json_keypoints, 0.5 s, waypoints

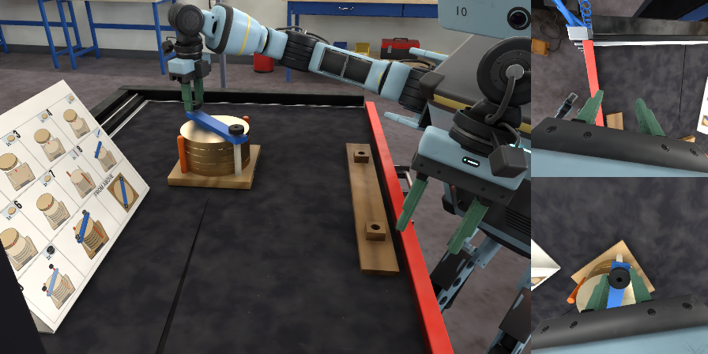R 521 -596 150, 0 0 -100, -88 -47 0, 35. L 534 125 200, 28 -9 -96, 52 -82 23, 57. Base. Camera 942 365 528, -48 -72 -50, -83 56 -1
{"right": {"points": [521.4, -595.7, 270.4, 545.6, -582.6, 150.4, 497.1, -608.6, 150.4]}, "left": {"points": [500.1, 136.0, 315.2, 553.7, 93.9, 209.2, 513.8, 156.9, 191.7]}, "base": [0.0, 0.0, 0.000]}

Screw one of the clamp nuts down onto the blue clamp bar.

{"right": {"points": [520.7, -595.8, 269.5, 529.3, -601.7, 149.6, 513.2, -589.7, 149.5]}, "left": {"points": [500.3, 135.9, 315.3, 553.8, 93.9, 209.3, 513.9, 156.8, 191.8]}, "base": [-0.1, 0.0, 0.000]}
